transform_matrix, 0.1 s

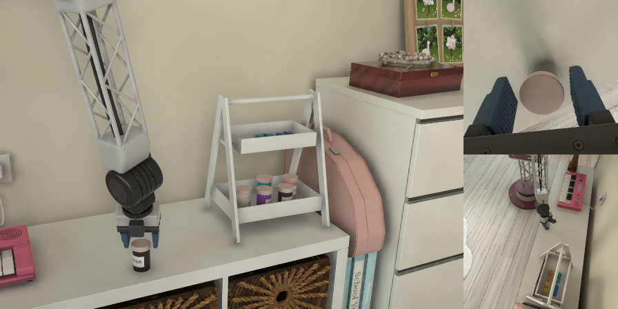R 699 410 75, 14 31 -94, 92 -40 0, 58. Camera 416 -648 656, 42 85 -32, 90 -43 3
matrix: 0.379 0.915 0.137 0.699 0.862 -0.403 0.306 0.410 0.336 0.002 -0.942 0.075; gripper: 0.058

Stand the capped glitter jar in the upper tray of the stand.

matrix: 0.362 0.920 0.149 0.699 0.848 -0.391 0.359 0.410 0.388 -0.003 -0.921 0.072
